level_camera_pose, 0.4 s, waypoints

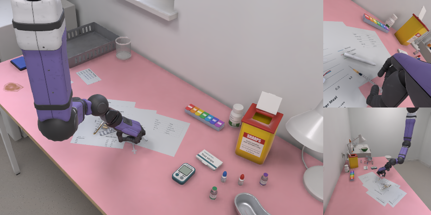R -75 958 956, 1 100 -1, 98 0 17, 8, tips 18 29 104, 18 67 105, 6 36 86, -9 31 78, -18 32 70. Base. Camera 1732, 3 63 77, 100 -4 0
R481739489501600499598500517008t500500500i500500500m500500500r500500500l500500500 B500500500

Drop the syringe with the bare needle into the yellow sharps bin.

R483743489500600501598499519004t500503500i500497500r500500499l501500500
